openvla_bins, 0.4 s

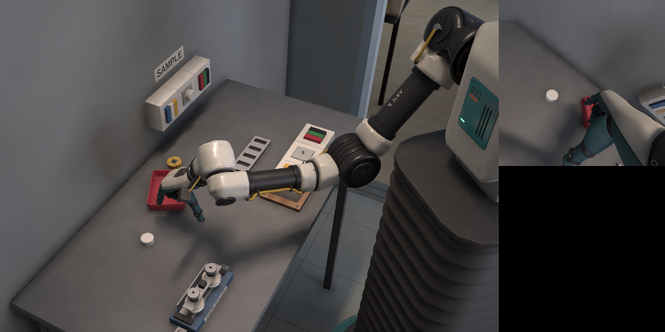R -169 105 1331, 0 73 68, -89 -31 34, 72, tips 15 -13 123, 15 106 124, 7 44 74, -10 40 66, -21 39 60. Base. Camera 1042, 0 -73 -68

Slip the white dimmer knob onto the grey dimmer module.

128 128 128 128 128 128 192 128 128 128 128 128 128 128 128 128 128 128 128 128 128 128 156 132 128
